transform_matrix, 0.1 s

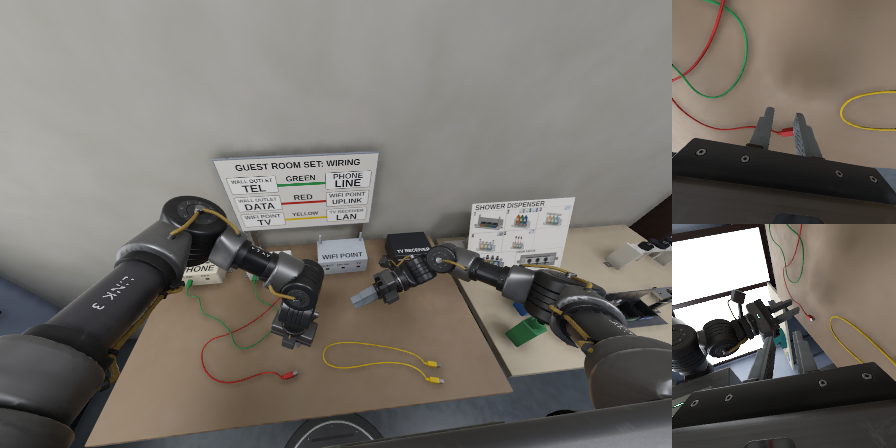R 429 -100 1010, -25 93 -28, 8 -27 -96, 26. L 371 94 927, 2 20 -98, -36 -91 -19, 28. Base. Camera 132 -9 1622, 71 -7 -70, -10 -99 0
right matrix: 0.966 0.076 -0.247 0.429 0.258 -0.270 0.928 -0.100 0.003 -0.960 -0.280 1.010; gripper: 0.026
left matrix: 0.933 -0.361 0.019 0.371 -0.357 -0.913 0.197 0.094 -0.054 -0.191 -0.980 0.927; gripper: 0.028
base: 0.000 0.000 0.000

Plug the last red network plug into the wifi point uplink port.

right matrix: 0.966 0.076 -0.247 0.429 0.258 -0.269 0.928 -0.100 0.004 -0.960 -0.280 1.010
left matrix: 0.668 -0.744 -0.011 0.341 -0.723 -0.652 0.226 0.088 -0.176 -0.143 -0.974 0.928
